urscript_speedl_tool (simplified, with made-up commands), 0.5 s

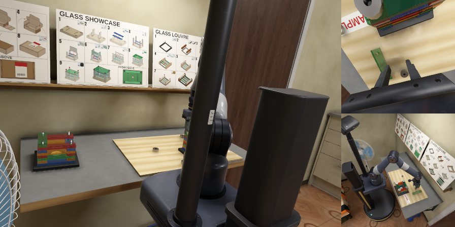R 162 395 1171, -1 100 0, -87 0 -48, 44. Base. Camera 463, 3 26 97, 99 -14 0

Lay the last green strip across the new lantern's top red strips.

speedl(in_tool([-0.007, -0.106, 0.028, 0.00, 0.00, -0.02]), a=5)
rq_move(153)
set_base([0.000, 0.000, 0.000])
